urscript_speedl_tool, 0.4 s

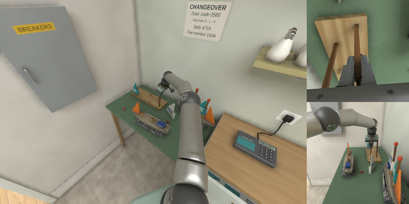R 57 642 825, -24 95 20, -65 0 -76, 10. Head -19 41. Camera 1608, 0 66 75, 100 0 0

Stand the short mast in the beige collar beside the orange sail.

speedl(in_tool([-0.030, 0.009, -0.089, 0.00, 0.00, -0.01]), a=5)
rq_move(255)
set_head([0.00, 0.00])
